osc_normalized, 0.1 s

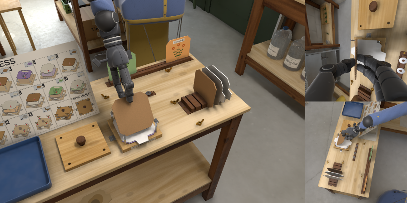R 922 -260 1017, 52 14 -84, -81 -22 -54, 0, tips 0 -11 176, 15 9 178, -15 10 178. Base. Camera 1572 -300 1626, -70 14 -70, 20 98 0

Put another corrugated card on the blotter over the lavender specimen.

[0.003, -0.001, -0.002, 0.000, 0.000, 0.000, 1.00, 0.000, 0.000, 0.000, 0.000, 0.000, 0.000, 0.000, 0.000, 0.000, 0.000, 0.000, 0.000]
